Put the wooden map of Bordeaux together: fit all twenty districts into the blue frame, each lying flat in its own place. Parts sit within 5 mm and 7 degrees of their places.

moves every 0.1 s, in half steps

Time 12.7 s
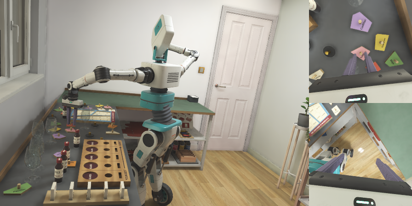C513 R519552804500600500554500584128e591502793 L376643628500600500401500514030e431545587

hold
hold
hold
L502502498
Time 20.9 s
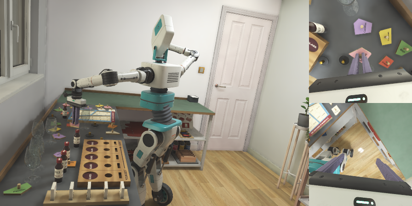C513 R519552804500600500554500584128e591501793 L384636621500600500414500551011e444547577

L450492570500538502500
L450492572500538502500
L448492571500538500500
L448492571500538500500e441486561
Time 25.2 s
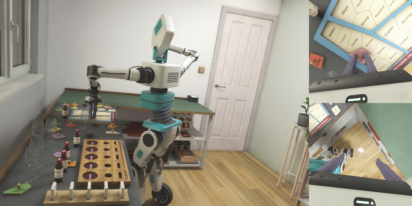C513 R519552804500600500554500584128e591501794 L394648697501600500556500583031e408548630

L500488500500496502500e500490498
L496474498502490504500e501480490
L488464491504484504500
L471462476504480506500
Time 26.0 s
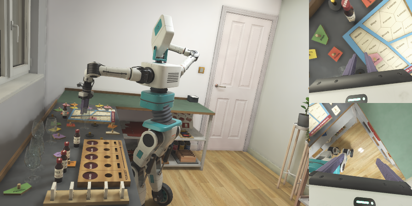C513 R519552804500600500554500584128e591502793 L377637683492600503531500595031e411543618

L417488432502476508500
L415494432502474508500e511494475
L415500432501476510500
L415508432499476510500
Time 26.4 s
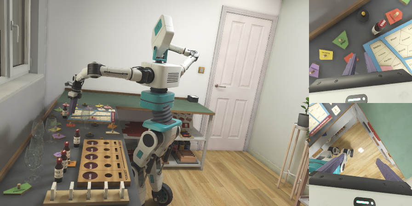C513 R519552804500600500554500584128e591502793 L359636668485599502513500599031e413543612

L417514432499476510500
L419516434499476510500
L425516438499476510500
L440520451500478508500
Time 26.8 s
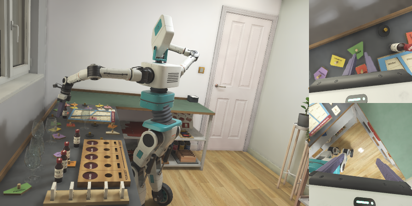C513 R519552804500600500554500584128e591502793 L342640654479598499494500600031e413546612

L460522468500482508500
L479516485500488506500
L492510494500494504500
hold
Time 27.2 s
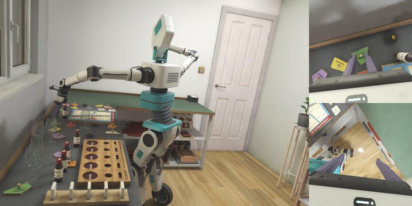C513 R519552804500600500554500584128e591502793 L338643650476597497487500599031e412548614

L500502500
hold
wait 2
L500510502
L498522502
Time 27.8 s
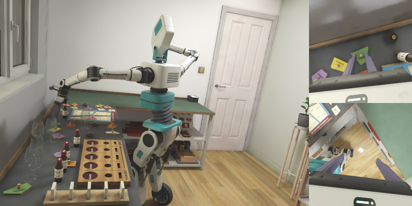C513 R519552804500600500554500584128e591502793 L338644651476597497487500599031e412549614

L498530500500498500500
L498530500
L500522500
L500514500
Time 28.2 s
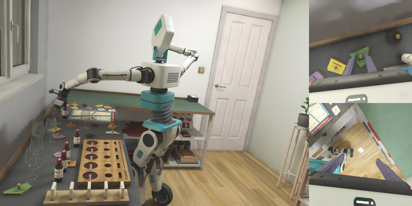C513 R519552804500600500554500584128e591502793 L338650651476597497486500599031e411552617

hold
hold
L500500500500500500469
L500500500
hold
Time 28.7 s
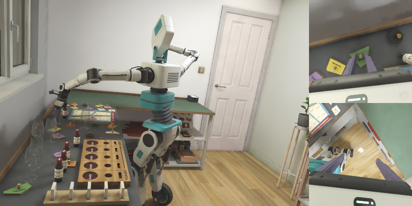C513 R519552804500600500554500584128e591502793 L338651651476597497486500599031e411552617

hold
hold
hold
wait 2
L500496500
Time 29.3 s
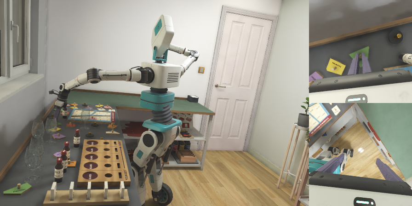C513 R519552804500600500554500584128e591502793 L338651651476597497486500599011e411552617

L500490500500502500500
L500476500
L500462502500504500500
L508452508500506500500e503472486
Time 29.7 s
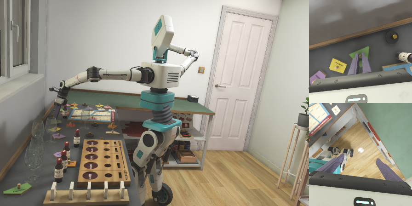C513 R519552804500600500554500584128e591502793 L338644651475597497489500599011e412550615

L517448519500506498500
L534458542500506498500
L551470561498506500500
L562478573498506500500
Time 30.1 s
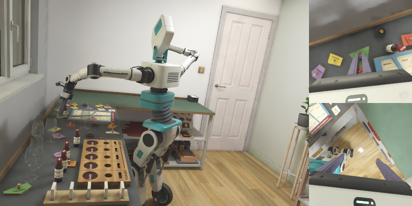C513 R519552804500600500554500584128e591501794 L346636661475597498493501600011e413544613

L566484581500506498500
L562490587502508498500
L549494591502508500500e484490545
L527500598500506500500
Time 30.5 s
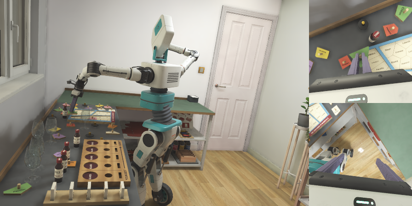C513 R519552804500600500554500584128e591502793 L358634681475597499498500600011e411542618

L507506602500506498500
L493512606500506498500
L487516605502508500500
L485520595502508502500
